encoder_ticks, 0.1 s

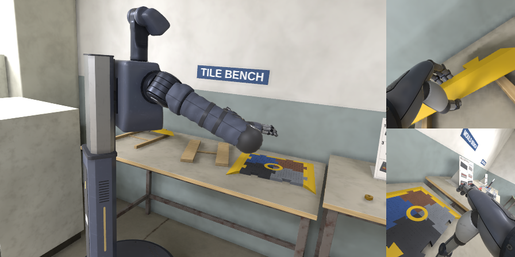R joints 55 47 -73 122 1 -89 102, 573 -201 184, 49 3 -87, 77 -48 42, 96, tips 15 -36 106, 22 130 107, 4 130 108, -12 131 104, -31 125 83. L joints 104 108 -137 96 30 -16 69, 378 639 51, 21 0 -98, -84 -51 -19, 50, tips 15 -14 124, 20 -80 126, 4 -80 126, -13 -80 121, -28 -76 109. Torso joints 687. Base. Camera -328 -1078 530, 51 83 -24, 86 -51 6
2669,2586,1220,3432,2064,1035,3212,96,15,-36,106,22,130,107,4,130,108,-12,131,104,-31,125,83,3230,3276,489,3137,2391,1867,2836,50,15,-14,124,20,-80,126,4,-80,126,-13,-80,121,-28,-76,109,687,0,0,2048

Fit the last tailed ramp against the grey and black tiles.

2668,2588,1220,3433,2064,1036,3212,96,15,-36,106,21,130,107,4,130,108,-12,131,104,-31,125,83,3131,3283,607,3167,2461,1852,2784,35,16,-36,121,20,-67,124,4,-72,124,-13,-77,121,-28,-76,109,687,0,0,2048
